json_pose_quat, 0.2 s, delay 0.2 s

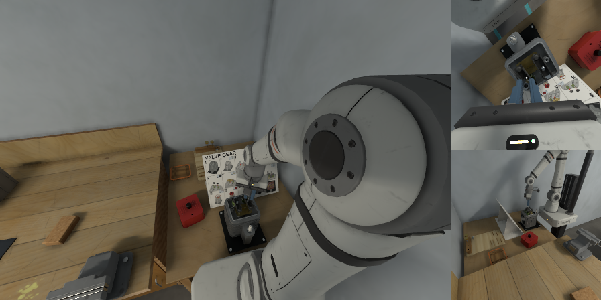R 334 -39 242, 0 1 -100, 46 89 1, 14. Base. Camera 7 132 785, 75 -16 -64, -21 -98 0
{"arm": {"position": [0.334, -0.039, 0.242], "rotation": [0.000, -0.235, -0.972, -0.003], "gripper": 0.014}, "base": [0.000, 0.000, 0.000]}

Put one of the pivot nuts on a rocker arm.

{"arm": {"position": [0.334, -0.039, 0.222], "rotation": [-0.001, -0.234, -0.972, -0.003], "gripper": 0.000}}
